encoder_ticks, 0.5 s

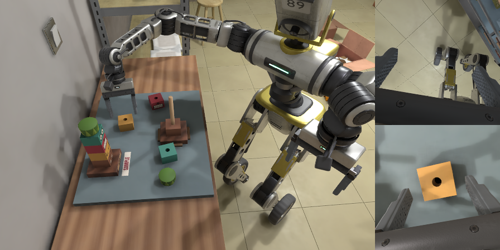R joints 105 58 -108 75 -67 74 -47, 538 -343 81, 17 29 -94, 87 -49 0, 78. L joints -21 132 37 104 -50 89 -145, 384 285 231, 0 0 -100, 0 -100 0, 110. Torso joints 332. Camera 812 348 742, -44 -53 -73, -75 66 -2
3246,2702,822,2899,1290,2887,1511,78,1812,3548,2464,3233,1474,3056,393,110,332

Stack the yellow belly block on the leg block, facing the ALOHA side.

3217,2701,789,2903,1296,2829,1497,38,1811,3547,2463,3235,1473,3054,394,110,333
